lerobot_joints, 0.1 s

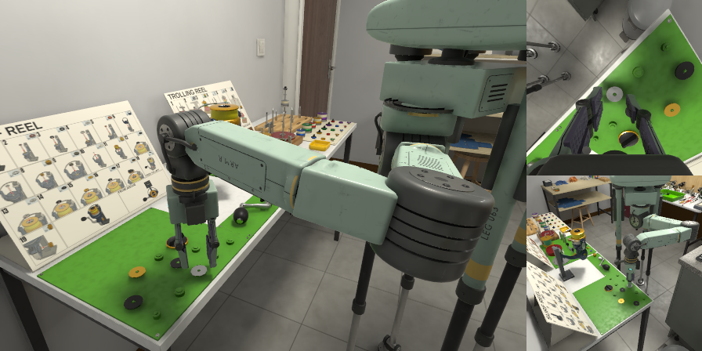R joints -43 97 83 114 81 94 30, 657 -112 46, 0 0 -100, 98 -20 0, 39. Torso joints 600. Base. Camera 791 367 431, -46 -79 -41, -87 50 1
{"j1.pos": -43.0, "j2.pos": 97.0, "j3.pos": 82.7, "j4.pos": 114.0, "j5.pos": 80.7, "j6.pos": 93.6, "j7.pos": 29.7, "grip.pos": 32, "t1.pos": 599.8, "forward.pos": 0.0, "left.pos": 0.0, "turn_left.pos": 0.0}

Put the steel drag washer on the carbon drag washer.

{"j1.pos": -43.0, "j2.pos": 96.7, "j3.pos": 83.3, "j4.pos": 114.1, "j5.pos": 81.2, "j6.pos": 93.3, "j7.pos": 29.7, "grip.pos": 32, "t1.pos": 599.8, "forward.pos": 0.0, "left.pos": -0.2, "turn_left.pos": 0.0}
